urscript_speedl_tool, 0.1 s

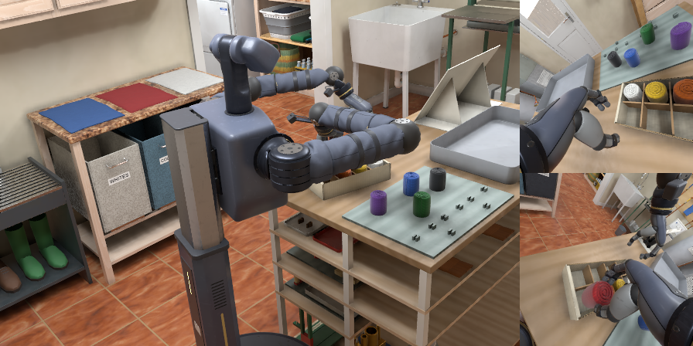R 154 828 1714, 0 100 0, 35 0 94, 46, tips 15 16 125, 23 77 126, 7 77 125, -10 43 56, -22 42 51. L 297 822 1895, 0 100 0, -89 0 46, 56, tips 15 -11 124, 24 -82 125, 6 -82 125, -10 -40 66, -22 -39 59. Base. Camera 973, -4 45 89, 100 9 0

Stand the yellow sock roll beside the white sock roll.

speedl(in_tool([-0.004, -0.001, 0.136, 0.00, 0.00, 0.00]), a=5) # right
rq_move(171) # right
set_thumb([0.000, 0.000, 0.000]) # right
set_index([0.000, 0.000, 0.000]) # right
set_middle([0.000, 0.000, 0.000]) # right
set_ring([0.000, 0.000, 0.000]) # right
set_little([0.000, 0.000, 0.000]) # right
speedl(in_tool([0.000, 0.000, 0.000, 0.00, 0.00, 0.00]), a=5) # left
rq_move(106) # left
set_thumb([0.000, 0.000, 0.000]) # left
set_index([0.000, 0.000, 0.000]) # left
set_middle([0.000, 0.000, 0.000]) # left
set_ring([0.000, 0.000, 0.000]) # left
set_little([0.000, 0.000, 0.000]) # left
set_base([0.000, 0.000, 0.00])
